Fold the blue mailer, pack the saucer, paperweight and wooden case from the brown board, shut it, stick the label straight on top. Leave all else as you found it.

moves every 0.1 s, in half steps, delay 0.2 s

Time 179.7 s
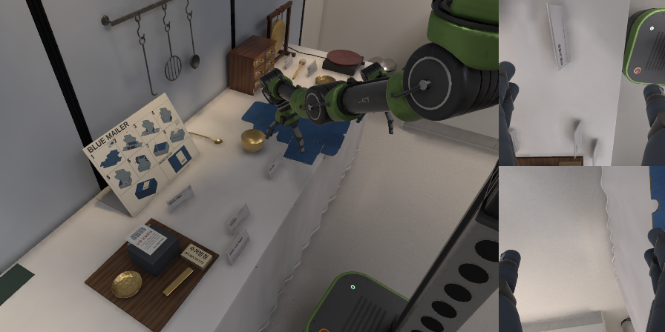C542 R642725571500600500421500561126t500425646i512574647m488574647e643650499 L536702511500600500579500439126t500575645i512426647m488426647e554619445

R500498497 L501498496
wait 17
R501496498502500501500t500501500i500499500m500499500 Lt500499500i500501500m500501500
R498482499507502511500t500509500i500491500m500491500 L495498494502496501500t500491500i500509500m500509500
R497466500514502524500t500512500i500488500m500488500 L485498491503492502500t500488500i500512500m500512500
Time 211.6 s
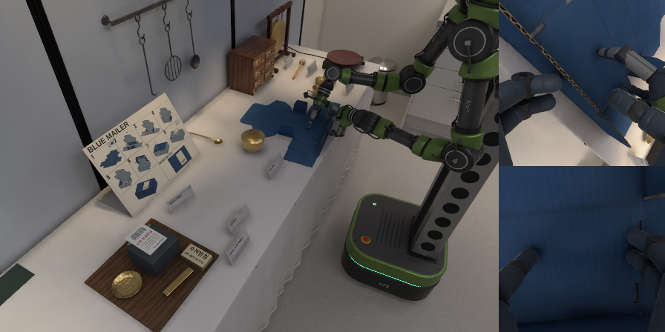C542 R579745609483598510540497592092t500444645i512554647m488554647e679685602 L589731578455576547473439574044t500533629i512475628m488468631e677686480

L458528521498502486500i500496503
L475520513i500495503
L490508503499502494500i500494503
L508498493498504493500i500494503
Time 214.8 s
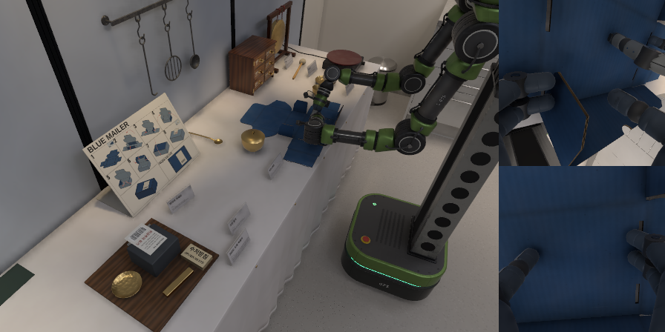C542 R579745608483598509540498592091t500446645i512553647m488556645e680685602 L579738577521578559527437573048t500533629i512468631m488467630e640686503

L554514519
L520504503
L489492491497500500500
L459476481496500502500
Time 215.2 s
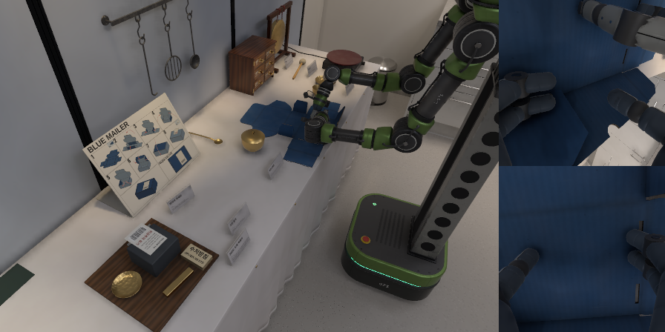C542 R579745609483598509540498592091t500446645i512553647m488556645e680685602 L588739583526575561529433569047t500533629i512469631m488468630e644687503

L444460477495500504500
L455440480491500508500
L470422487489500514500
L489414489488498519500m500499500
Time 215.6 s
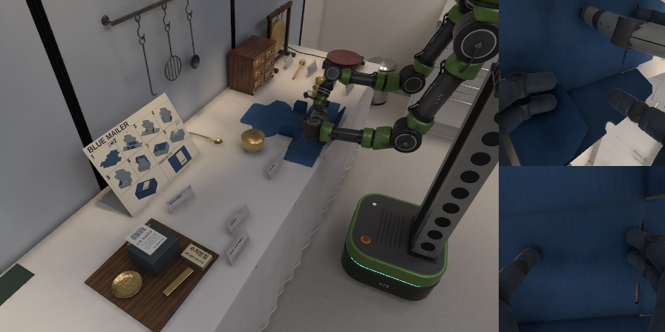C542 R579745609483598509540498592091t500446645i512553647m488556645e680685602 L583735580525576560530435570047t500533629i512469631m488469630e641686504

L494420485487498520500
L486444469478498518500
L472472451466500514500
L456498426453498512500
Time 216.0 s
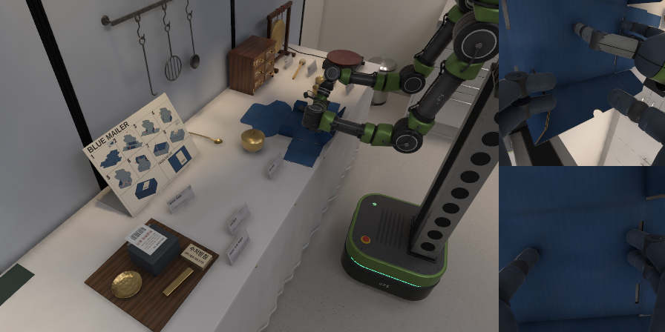C542 R579745609483598509540498592091t500446645i512553647m488556645e680685602 L580723578517582555535443574047t500533629i512469631m488468630e644687503

L446516410446498511500
L440530401445498513500
L437542401447498512500
L441558403463498509500
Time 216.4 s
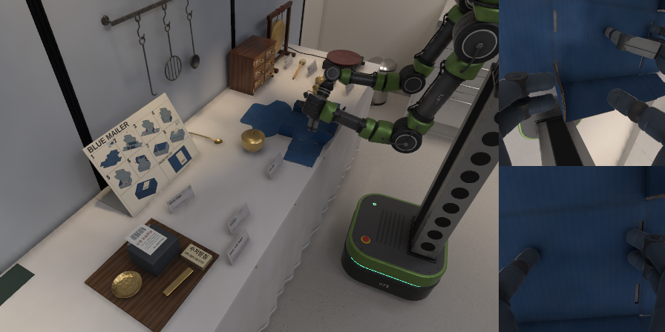C542 R579745609483598509540498592091t500446645i512553647m488556645e680685602 L574721567510593535538464585047t500533629i512469631m488468630e641686503

L441570409
L445580414
L448582424497500500500
L457570439
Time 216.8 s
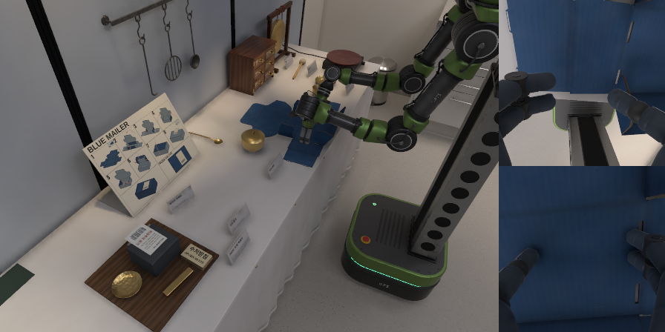C542 R579745609483598509540498592091t500446645i512553647m488556645e680685602 L564730550505599513539487591047t500533629i512469631m488468630e637685503

L470552457
L483528477
L493514489
hold
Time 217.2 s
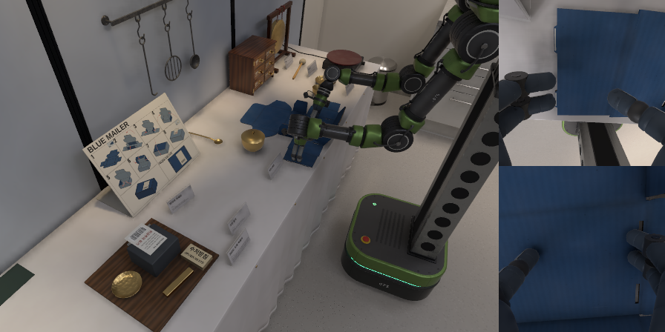C542 R579745609483598509540498592091t500446645i512553647m488556645e680685602 L557742538505599512539487591047t500533629i512469631m488468630e631684501

hold
hold
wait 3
L502500501
hold
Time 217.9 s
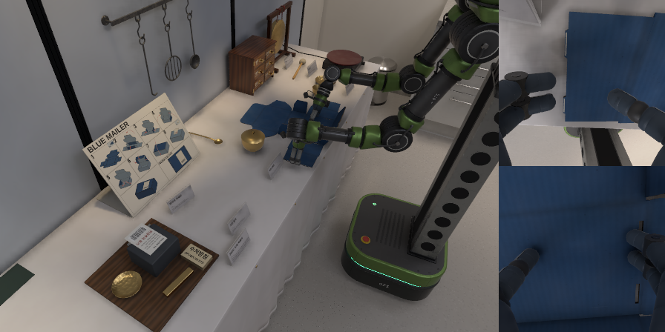C542 R579745609483598509540498592091t500446645i512553647m488556645e680685602 L556743537505599511539488591047t500533629i512469631m488468630e631684501

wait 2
L500512503
L502524504
L501534506
L501534506
L502526504
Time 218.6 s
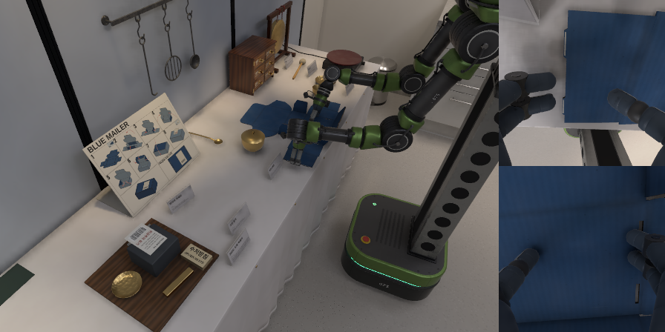C542 R579745609483598509540498592091t500446645i512553647m488556645e680685602 L556746537505599511539488591047t500533629i512469631m488468630e631684501

hold
L504506508
L506504515i500499500
L508504522i500499501m500500501
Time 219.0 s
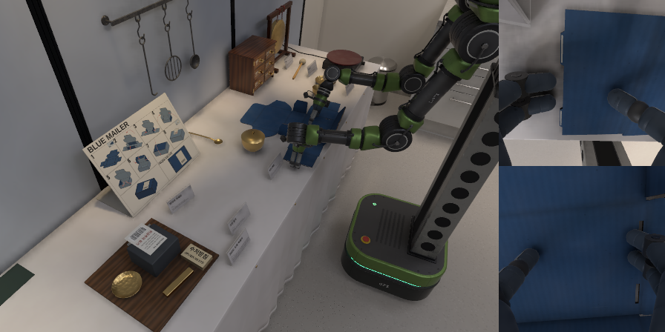C542 R579745609483598509540498592091t500446645i512553647m488556645e680685602 L556749538505599511539488591047t500533629i512469630m488468630e631684501

L510504523
hold
L506502512
L505494506502500501500
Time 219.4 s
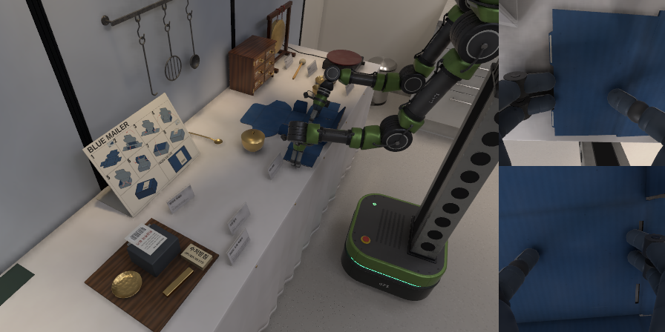C542 R579745608483598509540498592091t500446645i512553647m488556645e680685602 L557749540504599511539488591048t500533629i512467630m488467630e631684502

L504480505503500502500i500503500m500504500
L505464506508500503500i500504500m500505500
L507450511513500503500i500505499m500506499
L508444516524502501500i500506499
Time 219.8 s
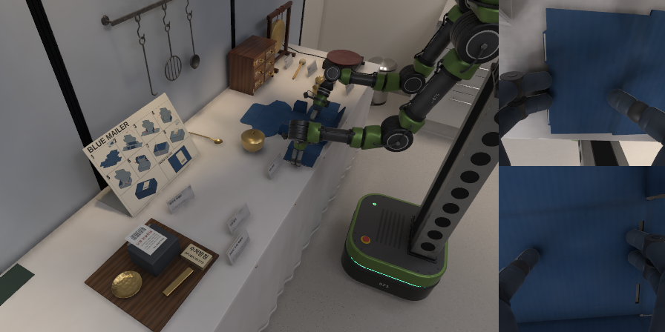C542 R579745608483598509540498592091t500446645i512553647m488556645e680685602 L557748541503599511539488591051t500533629i512465632m488465631e632684502

L510446520532502497500i500507498m500507499
L512452524539504492500m500508499
L513460525543504490500i500508497m500509498
L513466525545504487500i500501500m500511498
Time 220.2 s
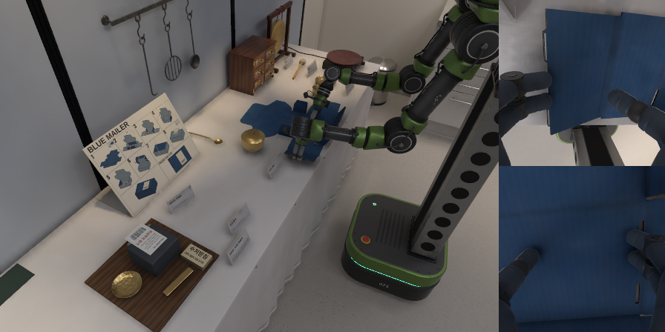C542 R579745608483598509540498592091t500446645i512553647m488556646e680685602 L558738543503597525540476589050t500533629i512467631m488464632e635685500

L514472528545504487500i500498501m500513498
L514478531545504487500i500497501m500514499
L516484535544506489500
L521494542539504492500i500497501
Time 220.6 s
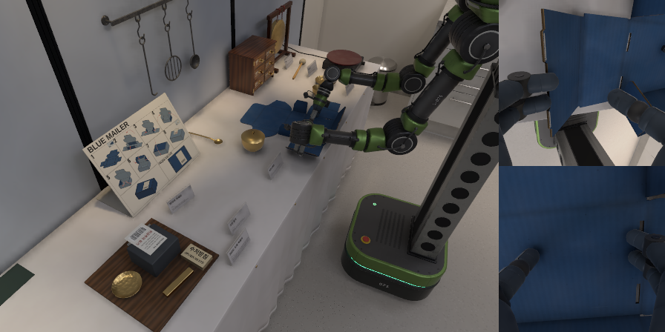C542 R579745608483598509540498592091t500446645i512553647m488556646e680685602 L560732545508589544540456581048t500533629i512471630m488466629e633685498

L524502547530504498500i500496502m500502503
L521512544515500504500m500496504
L519522537502500507500m500491506
L512518524498498506500m500491504
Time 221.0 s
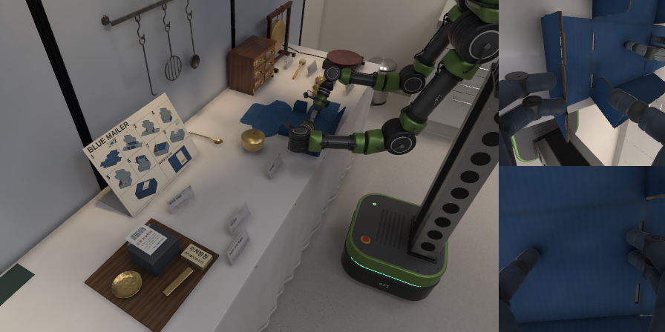C542 R579745608483598509540498592091t500446645i512553647m488556645e680685602 L562729552513577562540439568041t500533629i512469631m488481626e633684498

Lm500493503
Lm500494502
Lm500496501
hold
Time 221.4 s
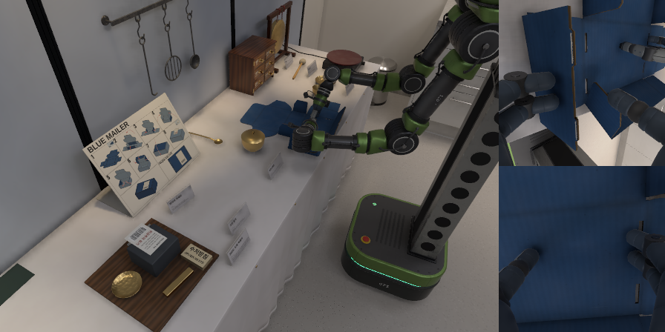C542 R579745609483598509540498592091t500446645i512553647m488556645e680685602 L565731556510577563541439568047t500533629i512468631m488469632e636685499

Lm500499500
Lt500499500m500499501
L499502502496500502500t500495500m500500501
L497504500492498504500m500501500
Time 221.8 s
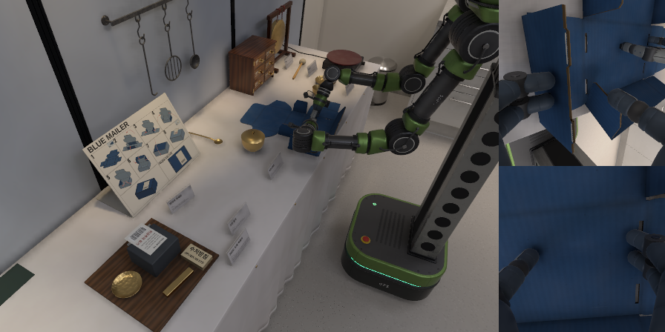C542 R579745609483598509540498592091t500446645i512553647m488556645e680685602 L565731556510577563541439568049t500533629i512468631m488466632e636685499

L496508499484496508500t500495500
L495510496480496510500t500495500
L496512495476496512500t500495500
L496512495476494512500t500495500
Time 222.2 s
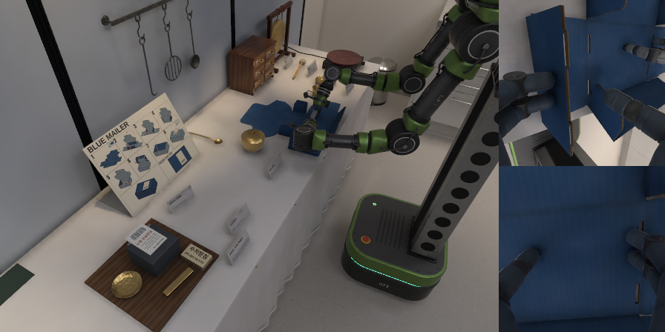C542 R579745608483598509540498592091t500446645i512553647m488556645e680685602 L564732556508580560542443571044t500528629i512467631m488466633e637685499

L495512496476494512500t500495500
L495512496476494512500t500495500
L494512495475494513500t500495500
L495512494475494513500t500495500
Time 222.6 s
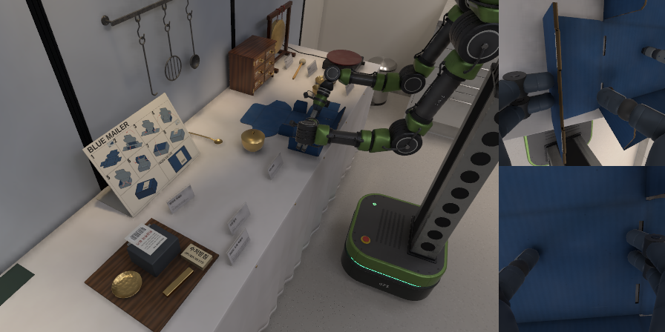C542 R579745609483598509540498592091t500446645i512553647m488556645e680685602 L564734555501588548543456579038t500522629i512467631m488467632e640686499

L494512495475494513500t500495500
L495512494473494512500t500495500
L495512496476496512500t500495500
L495510496480496510500t500495500
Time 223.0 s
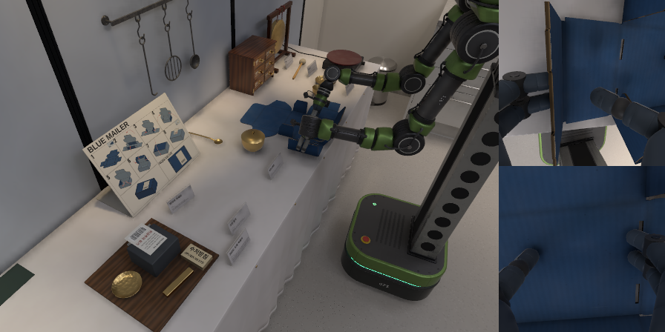C542 R579745609483598509540498592091t500446645i512553647m488556645e680685602 L562736553493594535543471586032t500516629i512467631m488467632e643687500

L497506498485496506500t500495500
L498504499t500495500
Lt500497500i500501500
Lt500500499i500503499m500502499
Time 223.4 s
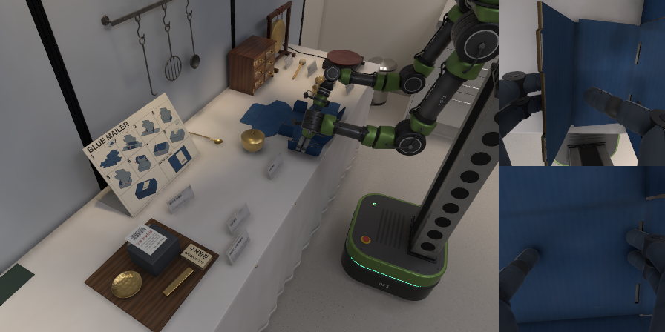C542 R579745609483598509540498592091t500446645i512553647m488556645e680685602 L562738552487597522541486590025t500509629i512467631m488467632e644687500

Lt500498498i500505499m500505499
Lt500496496i500507498m500507498
Lm500505499
Lt500495497i500507498m500505497
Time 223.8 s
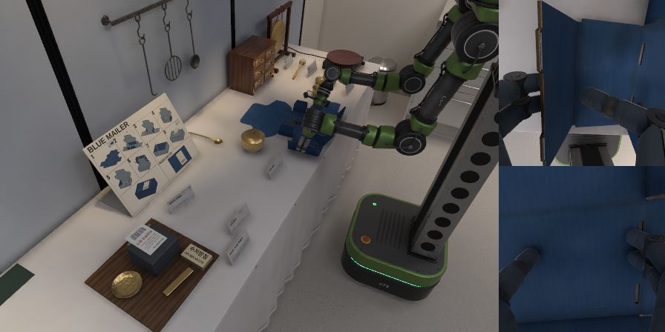C542 R579745609483598509540498592091t500446645i512553647m488556645e680685602 L562738552486597521541486590022t500507628i512468631m488469632e644687500

Lt500496499m500504498
hold
Lt500497501i500504500m500503500
Lt500497500i500504500
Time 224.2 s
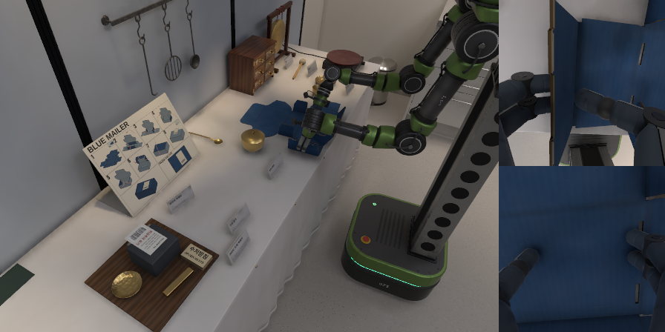C542 R579745609483598509540498592091t500446645i512553647m488556645e680685602 L562738552487597521541486590009t500501625i512475629m488475629e644687500

Li500504500m500503500
L500498503t500497500i500504500m500503500
L500486503500500503500i500504500m500503500
L502468507502500507500t500497500
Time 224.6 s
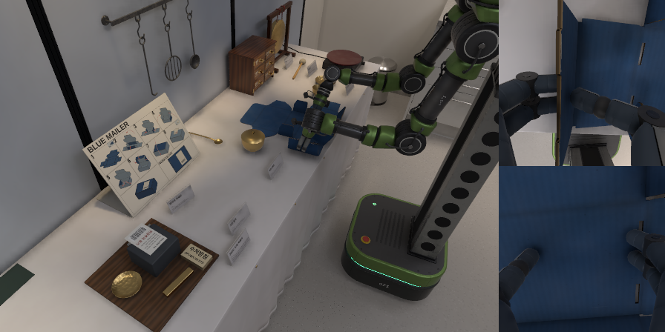C542 R579745609483598509540498592091t500446645i512553647m488556645e680685602 L562738552487597521541486590003t500498625i512478629m488478629e644687500

L508446519504500511500i500504499m500503499
L516428538505500514500i500505499m500503499
L525424560503500515500t500498498
L532430576502500517500
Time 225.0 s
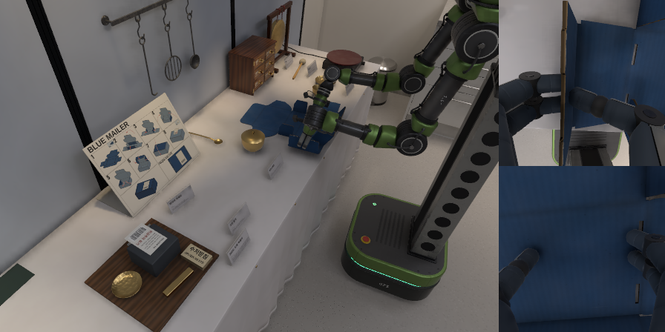C542 R579745609483598509540498592091t500446645i512553647m488556645e680685602 L562732553483596522542487590000t500496626i512479630m488480629e647688500

L540448589502500517500
L542466596503498515500
L537482587505498514500t500496497
L529492570505500509500i500503498m500505500
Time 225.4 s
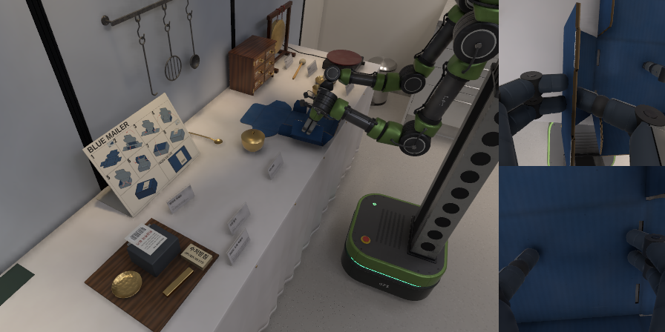C542 R579745609483598509540498592091t500446645i512553647m488556645e680685602 L566722564474594523542490590001t500498627i512480630m488479629e650688501

L519500545t500493495
L508504522503500502500
hold
L499508502t500493493i500502499m500505501
